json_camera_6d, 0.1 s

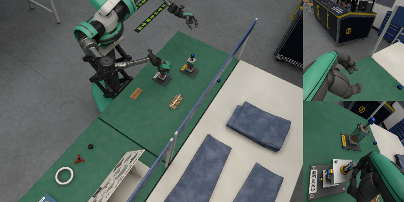R 94 -225 1877, -3 55 84, 93 -29 22, 0, tips 18 35 105, 19 56 107, 7 43 65, -10 40 58, -21 39 53. L 331 -585 1943, 41 88 23, -82 47 -33, 30, tips 15 -24 124, 24 -69 125, 6 -70 125, -10 -40 66, -21 -40 59. Base. Camera 1574, 2 -55 -84
{"right": {"position": [0.094, -0.225, 1.877], "rotation": [-0.363, -0.785, 0.502, 0.931, -0.290, 0.220], "gripper": 0.000, "thumb": [0.018, 0.035, 0.105], "index": [0.019, 0.056, 0.107], "middle": [0.007, 0.043, 0.065], "ring": [-0.010, 0.040, 0.058], "little": [-0.021, 0.039, 0.053]}, "left": {"position": [0.331, -0.585, 1.943], "rotation": [0.401, 0.053, -0.915, -0.817, 0.473, -0.330], "gripper": 0.030, "thumb": [0.015, -0.024, 0.124], "index": [0.024, -0.069, 0.125], "middle": [0.006, -0.070, 0.125], "ring": [-0.010, -0.040, 0.066], "little": [-0.021, -0.040, 0.059]}, "base": [0.000, 0.000, 0.000]}

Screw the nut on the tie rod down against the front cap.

{"right": {"position": [0.094, -0.225, 1.878], "rotation": [-0.017, -0.839, 0.543, 0.999, 0.000, 0.032], "gripper": 0.000, "thumb": [0.018, 0.043, 0.102], "index": [0.021, 0.047, 0.102], "middle": [0.007, 0.044, 0.063], "ring": [-0.010, 0.041, 0.057], "little": [-0.021, 0.040, 0.052]}, "left": {"position": [0.332, -0.584, 1.943], "rotation": [0.401, 0.054, -0.914, -0.817, 0.473, -0.330], "gripper": 0.030, "thumb": [0.014, -0.025, 0.124], "index": [0.024, -0.069, 0.125], "middle": [0.006, -0.070, 0.125], "ring": [-0.010, -0.040, 0.066], "little": [-0.021, -0.040, 0.059]}, "base": [0.000, 0.000, 0.000]}
